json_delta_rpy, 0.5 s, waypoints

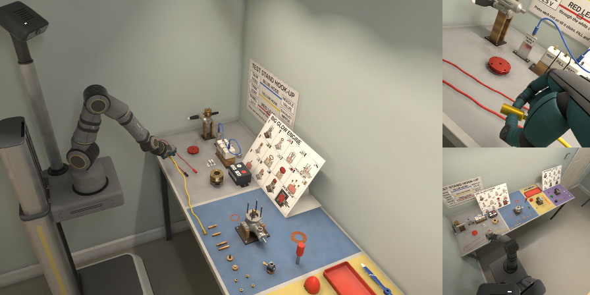R 434 82 81, 3 34 -94, 99 15 8, 1, tips 15 29 90, 16 47 91, 6 38 52. Base. Camera 68 -1290 1108, 35 75 -57, 91 -41 2

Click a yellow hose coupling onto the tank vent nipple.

{"arm": {"position": {"x": -2.0, "y": 9.8, "z": 63.5}, "rotation": {"roll": -22.5, "pitch": -7.2, "yaw": 8.8}, "grip": 0.00, "thumb": {"thumb_x": 1.9, "thumb_y": 11.1, "thumb_z": -6.0}, "index": {"index_x": 2.0, "index_y": -12.0, "index_z": -7.0}, "middle": {"middle_x": 0.0, "middle_y": 0.3, "middle_z": -0.3}}, "base": {"forward": -0.1, "left": 0.0, "turn_left": 0.0}}
